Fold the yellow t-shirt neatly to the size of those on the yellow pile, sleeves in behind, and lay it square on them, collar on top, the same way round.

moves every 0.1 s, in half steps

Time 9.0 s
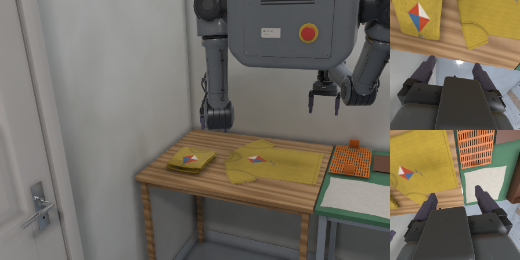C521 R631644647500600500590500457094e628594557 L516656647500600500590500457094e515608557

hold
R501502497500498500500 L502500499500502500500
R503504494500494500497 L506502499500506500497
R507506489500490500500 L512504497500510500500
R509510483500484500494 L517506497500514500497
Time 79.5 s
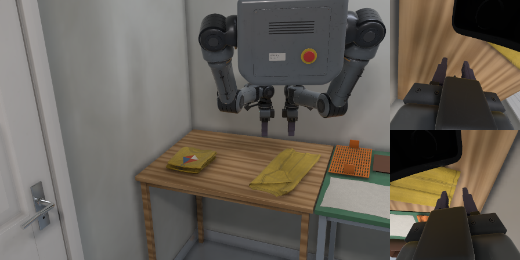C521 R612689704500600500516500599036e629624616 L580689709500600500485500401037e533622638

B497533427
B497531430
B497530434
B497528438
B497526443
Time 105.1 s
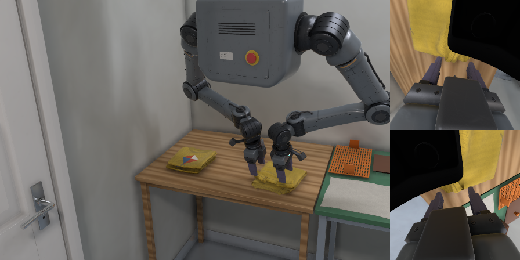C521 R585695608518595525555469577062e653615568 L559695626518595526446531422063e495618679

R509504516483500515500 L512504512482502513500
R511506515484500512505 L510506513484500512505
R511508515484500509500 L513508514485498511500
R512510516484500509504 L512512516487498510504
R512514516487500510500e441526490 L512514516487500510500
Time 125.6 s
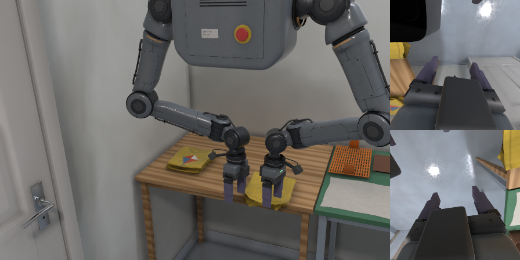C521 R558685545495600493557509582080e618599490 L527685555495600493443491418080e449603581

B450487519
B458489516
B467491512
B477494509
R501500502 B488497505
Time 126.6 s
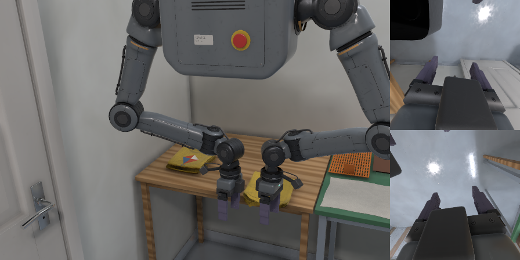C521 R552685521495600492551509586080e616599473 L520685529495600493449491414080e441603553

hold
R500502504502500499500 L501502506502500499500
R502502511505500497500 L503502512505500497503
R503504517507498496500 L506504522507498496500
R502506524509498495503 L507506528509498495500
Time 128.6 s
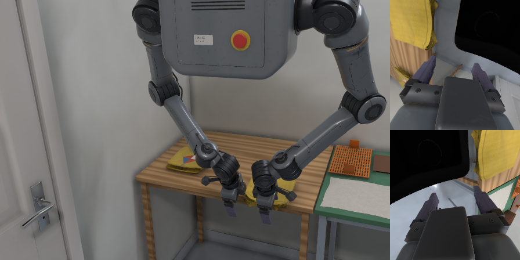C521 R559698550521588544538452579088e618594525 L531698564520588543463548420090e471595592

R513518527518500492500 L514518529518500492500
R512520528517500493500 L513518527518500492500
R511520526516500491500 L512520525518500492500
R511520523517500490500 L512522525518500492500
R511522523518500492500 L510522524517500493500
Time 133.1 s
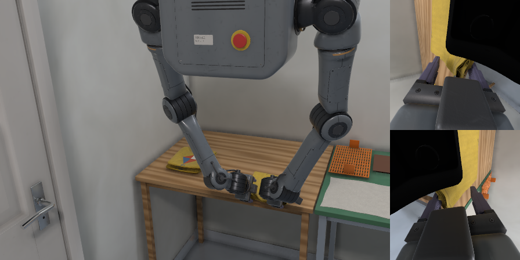C521 R577707589535558574525418552072e594604518 L549707602535558574476582448072e483604571

hold
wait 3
R499504498500500500488 L499502498500500500488
R497506495500500500476 L498506497500500500476
R496506493 L496508493
R496506493500500500464 L498506492500500500464
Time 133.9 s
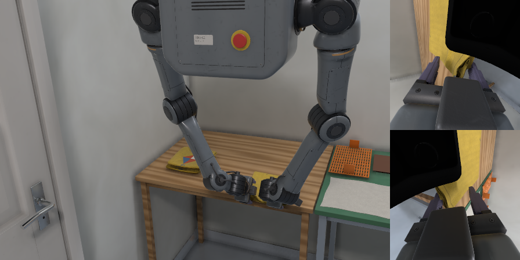C521 R576708588535557574524418552058e592604518 L548708601535558574475582448065e483604569

R497508495 L499506494
R497510495500500500473 L497508495500500500466
R498510492 L496510493
R498510492500500500490 L496510493500500500490
R497508495 L498510492500500500490
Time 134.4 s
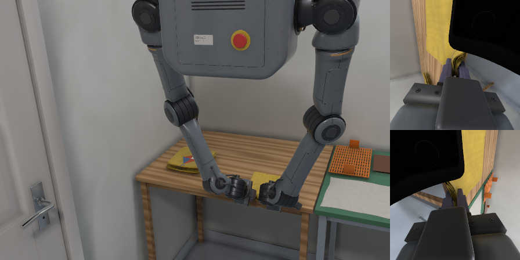C521 R576710586535557574524418552014e588605516 L547710600535558574475582448019e485605566

R497508495500500500493 L497508495500500500490
R499508494500500500493 L497508495500500500493
R497506495 L497506495500500500495
hold
R498504497
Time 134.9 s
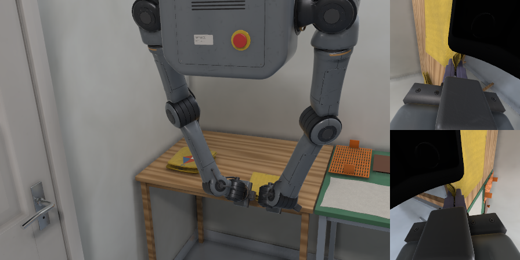C521 R575712586535557574524418551008e585605515 L547711599535557574476582449008e486605563

hold
hold
R498498497497500502500 L498500497497500502500
R498492497495500503500 L498494497495500503500
R499484498493500504500 L499484498493500504500
R500476500490500503500 L499476498490500503500
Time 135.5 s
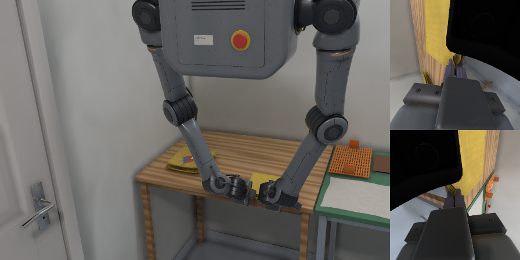C521 R575710585534560573526420554007e592605516 L547710598534560573474580446008e483605568

R502472503489500504500 L499472503489500504500
R502470503488500507500 L500470504487500505500
R503470501486500508500 L502470503485500506500
R502470503483500507500e562478510 L502470503483500507500
R502470508483500507500 L503470505483500507500
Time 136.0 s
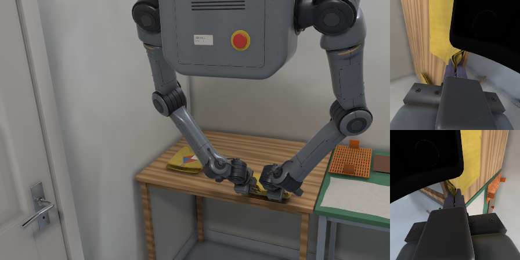C521 R575702585531569565530428563007e609600519 L547702599531570565471572437008e473600583

R503470510483500507500 L503470510484500509500
R503472505483498507500 L505472509484500509500e473480532
R504472507486498508500 L504474507485500506500
R505478509490500506500 L502478508489500504500
R503486505492500502500 L502486503490500503500
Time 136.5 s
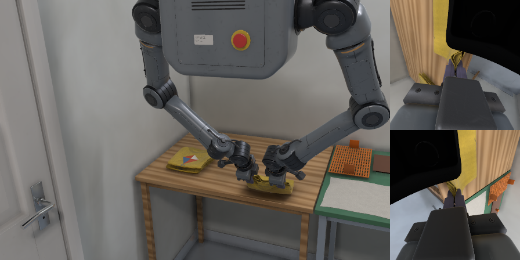C521 R576694588525581554534441573007e620596517 L548694601525581554466559427008e465596590

R498494501497500502500 L500494500
L500498500
hold
hold
hold
hold
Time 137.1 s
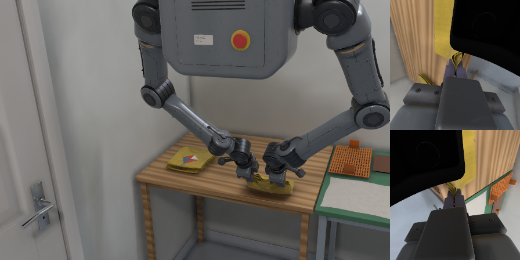C521 R576693588524582552535442574007e621596516 L548693601525582552465557426008e464595590

R500496500496500500500 L500496500498500501500
R500492500 L500492500497500502500
R502488499495500503500 L500488500495500503500
R502486499493500504500 L500486500493500504500
R500482500491500505500 L502482499490500503500
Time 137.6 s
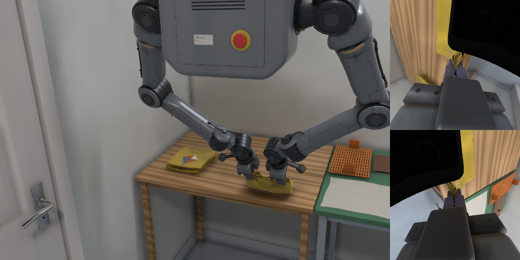C521 R576690588523584549536446576007e623595514 L548690601523584549464554424008e462595590

R498478501489500504500 L499480498489500504500
R499476498487500505500 L497476499488500507500
R499472498488500507500 L500472500486500508500
R501470497485500506500 L501470497485500506500
R499468498485500506500 L501468497485500506500
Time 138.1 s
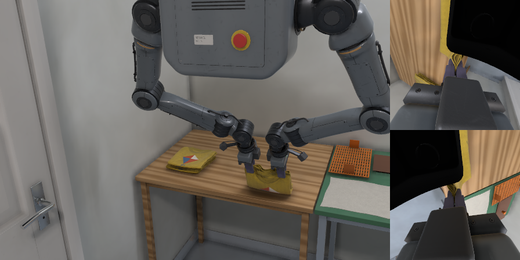C521 R576683588518591538538458582007e624596508 L548683601518591538461542418008e456596587

R497466499485500506500 L499466498483500507500
R497466499483500507500 L498466497483500507500
R498468497483500507500 L498470497486500508500
R498472497485500506500 L498470497488500507500
R498470497487502505500 L498470497487500505500
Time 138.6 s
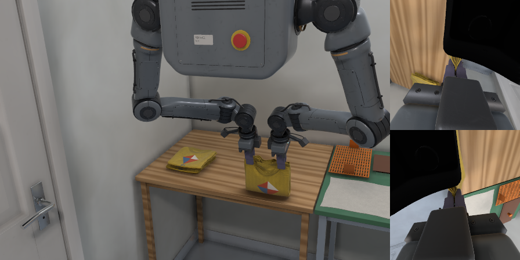C521 R575673587511597523541474588007e614602499 L548673600512596524459526413008e455602574

R497470495488502507500 L495472496487500505500
R492472491488502507500 L493472492488502507500
R488470488489504504500 L490470492488504507500
R483470487489504504500 L485470490488504507500
R480472482487506505500 L481472488488506507500
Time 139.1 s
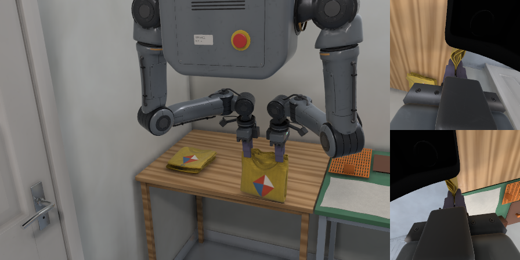C521 R573666584506599513544485588007e594608494 L545666598507599513456514412008e464608554

R476474479489506504500 L480472486490506506500
R473476478490506503500 L478476485491506508500
R472480477490508503500 L477482484492508507500
R471486475493508504500 L476486482493508504500
R469490474495508503500 L473490481495506503500
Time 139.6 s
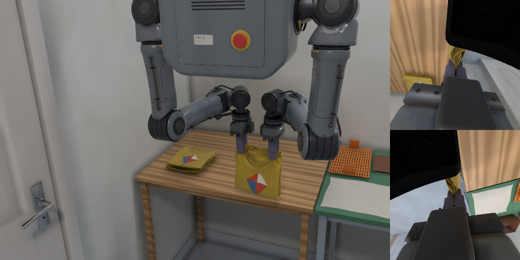C521 R565660578502600504550495586007e577608491 L539660594503600504449504414008e475608536

R469496472497508502500 L474494480498508504500
R465498472498508501500 L472498479499508503500
R463498468498508501500 L467498475498508501500
R459498466498510501500 L463498473498510501500
R455500463498510501500 L462500471498510501500e491490461
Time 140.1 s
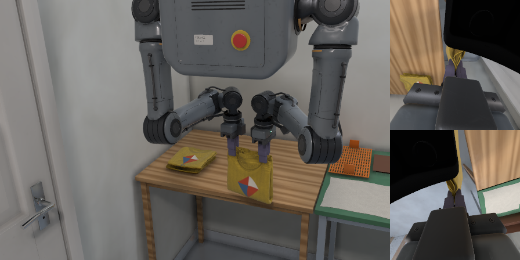C521 R554659568501600502558498581007e576608485 L529659586501600502441502419008e472606526

R452500461498510501500 L460500470498510501500e490490459
R448498459498510501500 L458498469498510501500
R446500455498512501500 L452500466499512503500
R443500454498512501500 L451500464499512503500
R443500454498512501500 L451500464498512501500
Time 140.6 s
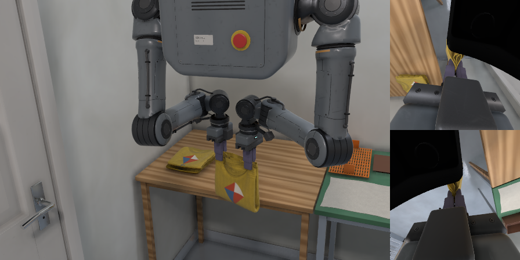C521 R539658556501600500567499574007e580607479 L516658577500600501433501425008e466602515

R443498454499512503500 L451500464498512501500
R444500456499510503500 L452500466498512501500
R446500460500510500500 L455500466498512501500
R454500464500510500500e503500505 L461500469500510500500e440480484
R460500468498508501500 L466500474500508500500e435480492
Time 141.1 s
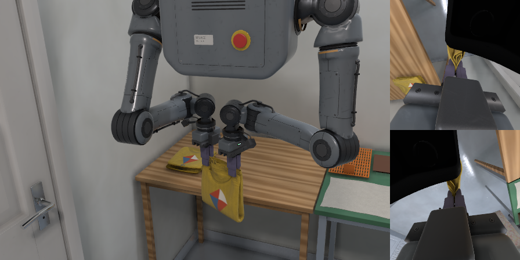C521 R525658545500600500574500567007e583607480 L504658568500600500426500433008e453597507

R462500471498506501500 L469500479500506500500e452482493
R471500478500506500500 L477500481500506500500
R478500483 L482500485
R483500487498504501500 L487500489500504500500
R491500493 L491500493
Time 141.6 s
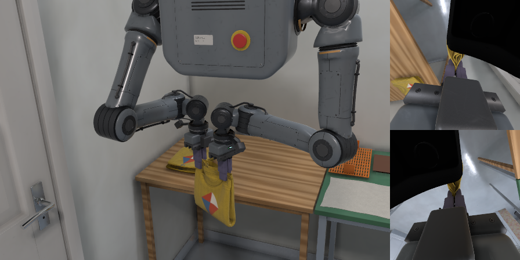C521 R518658540500600500577500564007e583607481 L499658563500600500423500436008e442593507

hold
hold
hold
hold
hold
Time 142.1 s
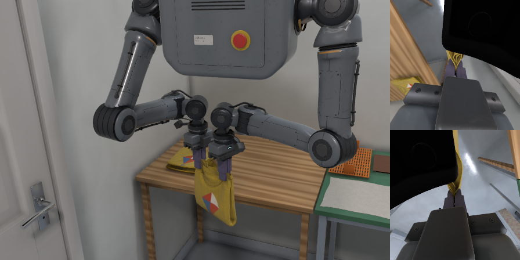C521 R518658539500600499577500564007e583607481 L498658563500600500423500436008e442593506

hold
hold
hold
hold
hold
hold
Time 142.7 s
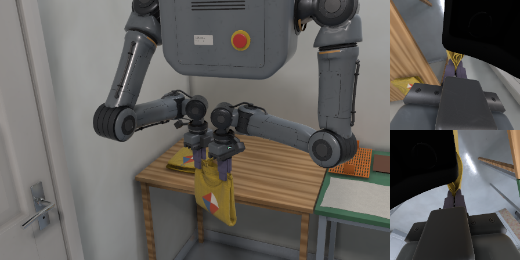C521 R518658540500600499577500564007e583607481 L498658563500600500423500436008e442593506

hold
hold
hold
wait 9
B501500500
B505502502
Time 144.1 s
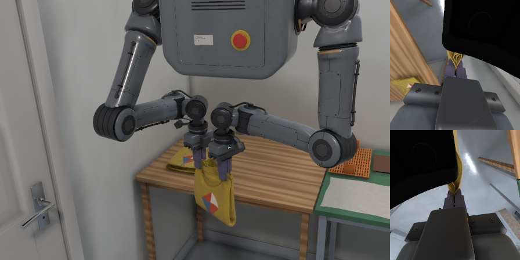C521 R518658540500600499577500564007e583607481 L498658563500600500423500436008e442593506

B512505507
B520509512
B528512517
B535515521
L501500502 B541519525
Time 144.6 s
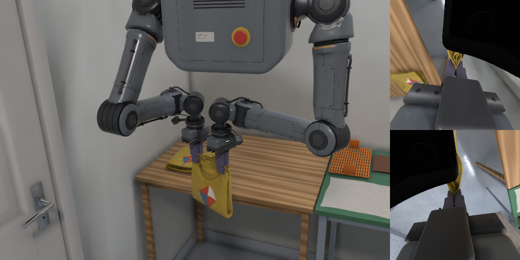C521 R517658555500600499573500569007e585607498 L495658578500600500427500431008e442593516

B547522529
B552524532
B556525534
B559526536
B561528537
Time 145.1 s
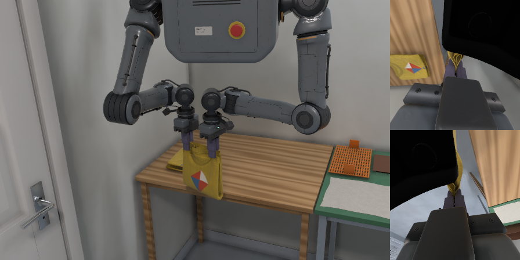C521 R510658588500600500563500577007e585607538 L486658607500600500437500423008e442593538

B562529538
B561528538
B559527536
B557526535
B554525533
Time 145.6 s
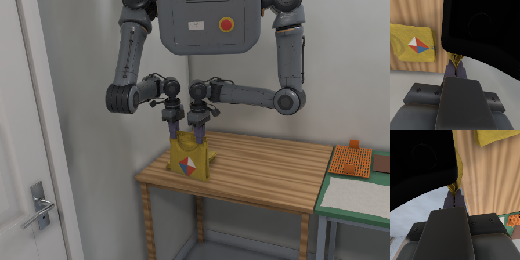C521 R498658622500600500552500586007e580607584 L472658638500600500448500414008e437593563

B550523530
B544520527
B538517523
B531513519
B524510515
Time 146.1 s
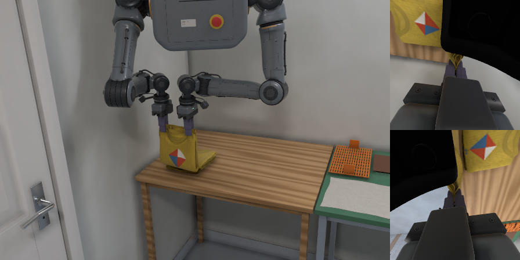C521 R488658644500600500544500590007e572607615 L460658657500600500456500410008e432593581

B516507510
B508504505
hold
hold
hold
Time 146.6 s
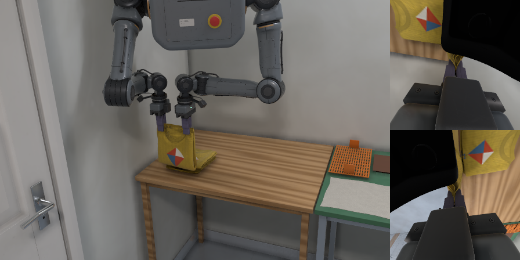C521 R486658646500600499542500591007e570607621 L458658659500600500457500409008e431593584

hold
hold
hold
R501502502 L501502502
R502504503 L502504503
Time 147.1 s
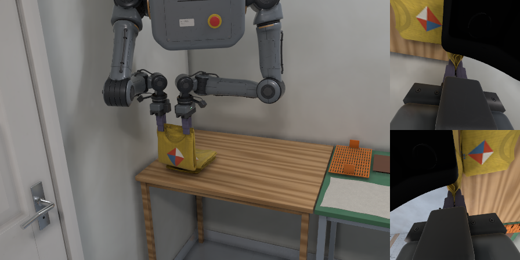C521 R486659646500600499542500591007e570607621 L458658659500600500457500410008e431593584

R504506507 L503506505498498501500
R505506509498498501500 L507508508
R509508511 L509508511
R508510514498498501500 L505510513498498501500
R510512517498498501500 L507512517
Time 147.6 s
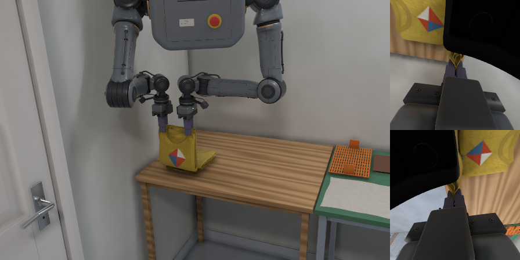C521 R488661649500600498541502591007e571607620 L460661662499600499459499409008e432595587

R511510519498498501500 L511510519498498501500
R510508522498498501500 L509508520498498501500
R511508523 L512508521497498502500
R511506523497500502500 L511506523
R512506525497500502500 L513504527497500502500
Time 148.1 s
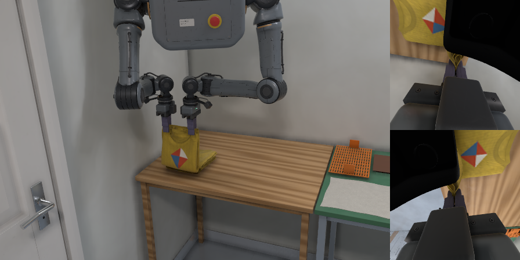C521 R491663656498600496540505591007e570607618 L463663668498600496460496409008e438599593

R512506525497500502500 L511504526497500502500
R514504529 L513504527496498500500
R512504528497500502500 L512504528
R513504527 L513506527497500502500
R512506525497500502500 L511506526
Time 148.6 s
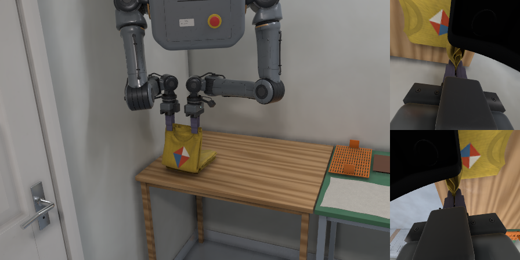C521 R495665663496600493540508591007e567607615 L467665676497600493460492409008e447602600

R512508525496500500500 L512506525497500502500
R509508523496500500500 L511508523495500503500
R511510523497498502500 L511510523
R511512523497500502500 L510512522497500502500
R510512522497500502500 L509514520
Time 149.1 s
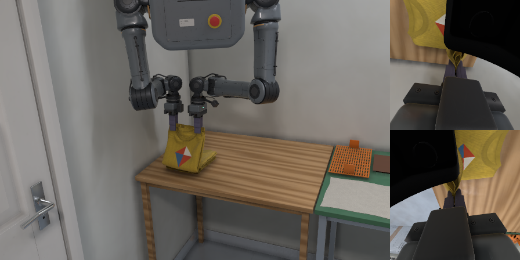C521 R498668670495599488540513591007e562606614 L470668682495599489460488409008e449605609

R509512520 L509514520497500502500
R507512517498500501500 L507512519497500502500
R506510515497500502500 L506510515496500500500
R504510511 L506508510
R504508507 L505506509
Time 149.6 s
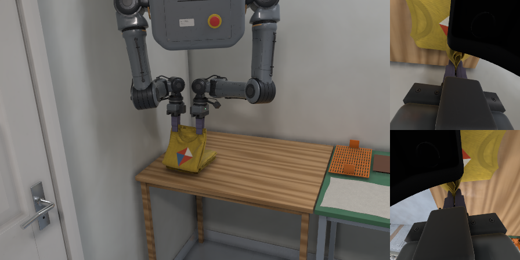C521 R500671674494599486540515591007e559606615 L472671687494599486460485410008e450606616

R504506507 L504504507
R502502503497500499500 L501504502498500501500
hold
R500500500500500500500
hold
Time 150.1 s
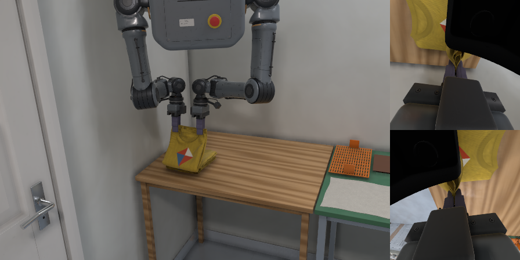C521 R500671675494599485540516590007e558607616 L472671687494599486460484410008e449607617

hold
hold
L501500502
R502502503 L502502503
R502506508498500501500 L504506507498498501500
R505512513497500502500 L505512513
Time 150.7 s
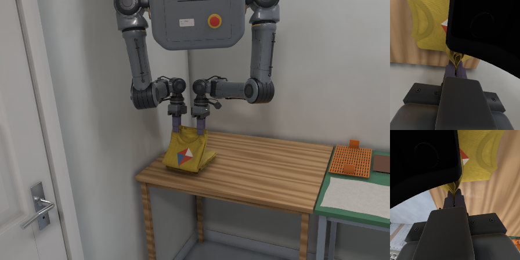C521 R501672676493599485540517590007e558607616 L473672688494599485461484410008e449607618

R507516517497500502500 L508518518497500502500
R509522520497500502500 L508522521495500503500
R511524523495500503500 L510522522495500503500
R511524523495500503500 L511524523494500501500
R509524523497500502500 L511524523494500501500
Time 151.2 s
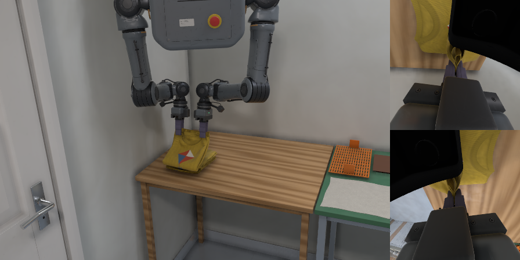C521 R504679682491598481539521589007e554607621 L475679694491598480461478411008e448608629

R510524522496500500500 L510524522497500502500
R512524521494500501500 L509524520497500502500
R509524520495500503500 L507524519495500503500
R509522520495500503500 L509524520494500501500
R509522520495500503500 L509522520494500501500
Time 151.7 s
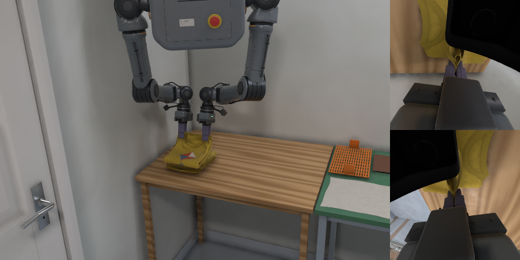C521 R506685687489596476539526588007e552607628 L478685699489596476461474412008e447608641

R507524517495500503500 L508522518495500503500
R507524517494500501500 L507522517495500503500
R507522517494500501500 L509522516494500501500
R506518515497500502500 L508520514496500500500
R507516512497500502500 L507518512497500502500
